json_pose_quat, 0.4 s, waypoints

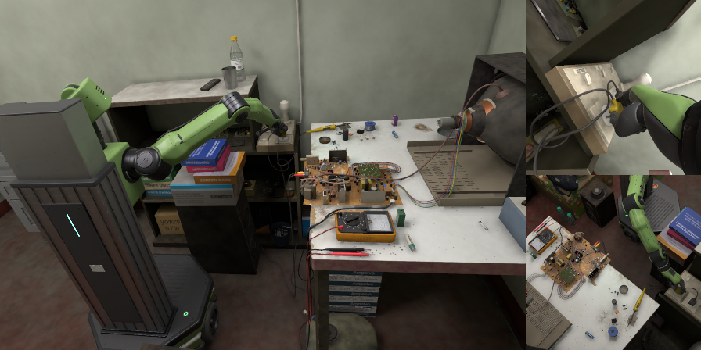R 615 -567 689, 24 -40 -88, 96 25 15, 31, tips 23 64 110, 21 117 119, 3 102 126, -10 40 66. Camera -804 -710 1380, 83 16 -53, 12 -99 -10
{"arm": {"position": [0.615, -0.567, 0.689], "rotation": [0.225, 0.605, 0.759, -0.084], "gripper": 0.031, "thumb": [0.023, 0.064, 0.110], "index": [0.021, 0.117, 0.119], "middle": [0.003, 0.102, 0.126], "ring": [-0.010, 0.040, 0.066]}}

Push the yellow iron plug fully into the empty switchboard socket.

{"arm": {"position": [0.614, -0.567, 0.682], "rotation": [0.223, 0.606, 0.758, -0.090], "gripper": 0.016, "thumb": [0.026, 0.088, 0.081], "index": [0.022, 0.097, 0.127], "middle": [0.004, 0.084, 0.126], "ring": [-0.010, 0.040, 0.065]}}
